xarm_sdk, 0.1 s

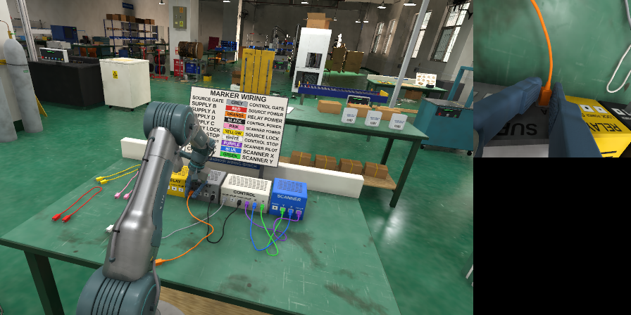R 646 -37 845, 5 24 -97, 20 95 24, 18. Base. Camera -337 -197 1481, 91 -3 -41, 0 -100 8
arm.set_servo_cartesian([646.3, -36.7, 844.6, 165.9, -0.1, 167.8])
arm.set_gripper_position(170)
base.move(0.0, 0.0, 0.0)

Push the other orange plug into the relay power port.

arm.set_servo_cartesian([643.3, -36.2, 851.2, 165.8, 0.1, 167.9])
arm.set_gripper_position(271)
base.move(-0.1, 0.0, 0.0)
